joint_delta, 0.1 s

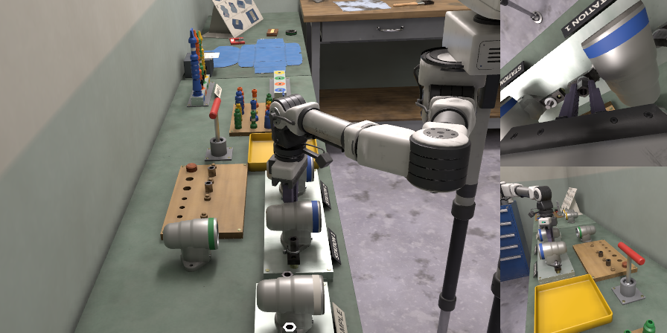R joints -77 97 90 134 85 86 144, 582 61 79, 0 0 -100, 34 94 0, 18. Torso joints 625. Base. Camera 600 1145 746, 6 -88 -46, -100 -4 -5

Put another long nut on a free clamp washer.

R495492496503506504724510 B500500500
